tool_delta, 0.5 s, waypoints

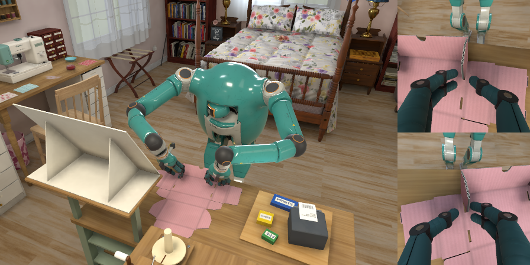R -97 850 1030, 33 90 26, 89 -21 -41, 19, tips 0 -17 145, 12 18 146, -12 19 147. L 82 848 968, -7 91 41, 95 19 -25, 19, tips 0 18 145, 12 -18 147, -12 -19 147. Base. Camera 884, 0 52 85, 100 -1 0

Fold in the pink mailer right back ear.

R449486453486473491501t500499501i500500500m500499500 L450478458495473505501t500501500i500500500m500501500 B500500500
